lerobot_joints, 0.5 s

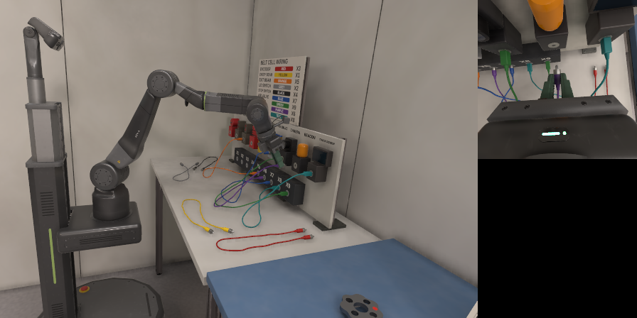R joints 27 37 53 13 63 -28, 661 -322 1032, 49 -2 -87, -4 -100 0, 12. Torso joints 346. Base. Camera 71 -1287 1328, 39 89 -25, 92 -38 7
{"j1.pos": 26.7, "j2.pos": 37.3, "j3.pos": 53.5, "j4.pos": 13.3, "j5.pos": 62.7, "j6.pos": -27.8, "grip.pos": 11, "t1.pos": 345.6, "forward.pos": 0.0, "left.pos": 0.0, "turn_left.pos": 0.0}

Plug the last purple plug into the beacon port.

{"j1.pos": 26.1, "j2.pos": 40.5, "j3.pos": 48.8, "j4.pos": 13.9, "j5.pos": 64.1, "j6.pos": -28.8, "grip.pos": 0, "t1.pos": 345.6, "forward.pos": -0.1, "left.pos": 0.0, "turn_left.pos": 0.0}
